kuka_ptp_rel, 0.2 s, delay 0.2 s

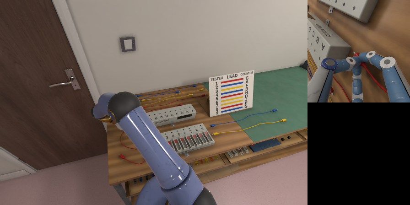R joints -28 53 3 83 -38 79 -34, 511 92 832, -7 -71 -70, 7 69 -72, 2, tips 0 -4 142, 11 2 145, -12 2 145. Torso joints 480. Base. Head -15 44. Camera 20 130 1509, 70 -19 -69, -26 -97 0

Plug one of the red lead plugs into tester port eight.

PTP_REL {A1 4.62, A2 -8.57, A3 0.96, A4 4.79, A5 3.85, A6 -3.25, A7 -1.73}
GRIP(15.9)
